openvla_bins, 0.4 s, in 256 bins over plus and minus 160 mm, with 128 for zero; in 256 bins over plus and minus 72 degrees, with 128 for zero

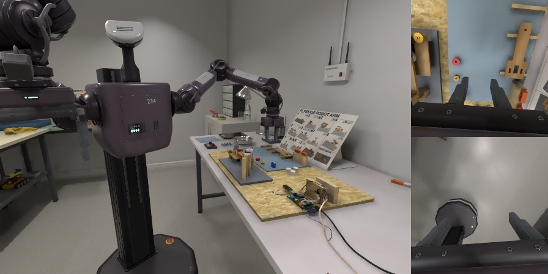R -271 41 340, 3 97 23, -73 18 -65, 110. L 356 11 1088, 2 97 23, 97 -7 21, 41. Base. Camera 410, -3 -97 -23

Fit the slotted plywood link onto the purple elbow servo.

128 128 128 128 128 128 255 178 138 180 128 128 128 95 128 128 128
